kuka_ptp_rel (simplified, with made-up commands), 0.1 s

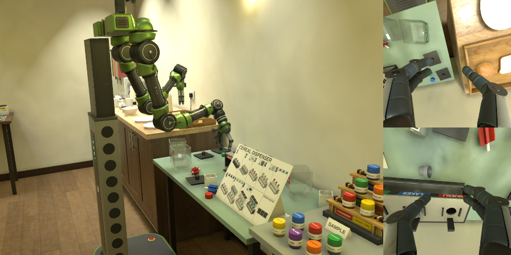R joints -10 8 94 -37 -95 -96, 539 -202 930, 6 7 -100, -20 98 5, 63, tips 0 -41 145, 12 39 147, -12 39 147. L joints 11 16 120 -36 -108 -140, 505 367 1131, 0 0 -100, 32 95 0, 59, tips 0 38 145, 12 -38 146, -12 -38 147. Torso joints 745. Base. Camera -431 -1948 1494, 39 89 -22, 91 -41 -4

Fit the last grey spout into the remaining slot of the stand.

R: PTP_REL {A1 0.27, A2 -0.27, A3 -0.31, A4 -0.14, A5 -0.67, A6 3.62}
R: GRIP(63.9)
L: GRIP(59.5)
